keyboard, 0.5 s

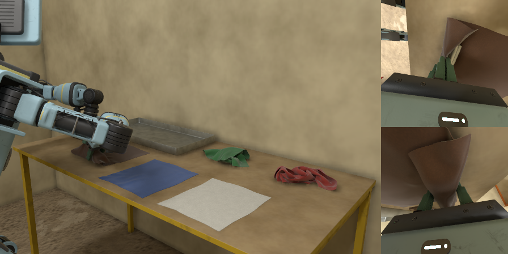R -429 547 1537, -43 82 38, -65 1 -76, 50. L -477 492 1583, -17 96 -21, 62 27 73, 2. Base. Camera 1366, 0 26 97, 100 -1 0

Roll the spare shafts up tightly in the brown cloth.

R> x2 L> d7 f8 w8 k6 j5 x2
